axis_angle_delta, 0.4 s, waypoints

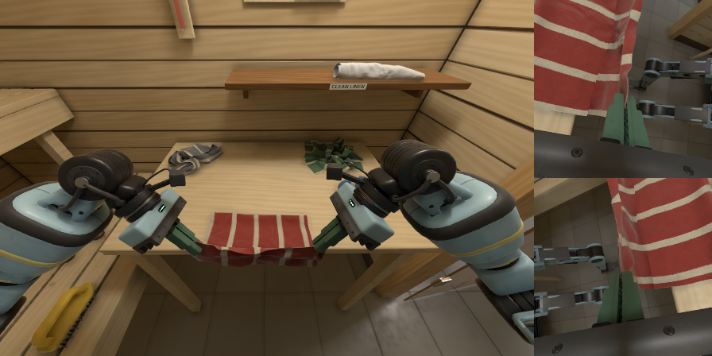R 393 -108 926, -17 55 -82, 98 0 -20, 2. L 395 149 910, -17 -55 -82, -98 1 20, 2. Base. Head 0 42. Camera 215 0 1263, 74 0 -67, 0 -100 0

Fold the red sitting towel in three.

right position: 4.4 0.1 -0.2; rotation: 0.03 1.00 0.01 8.4; gripper: 0.0
left position: 3.7 0.1 -0.2; rotation: 0.01 1.00 0.04 8.3; gripper: 0.0
base: 0.1 0.0 0.0
head: -0.1 0.0
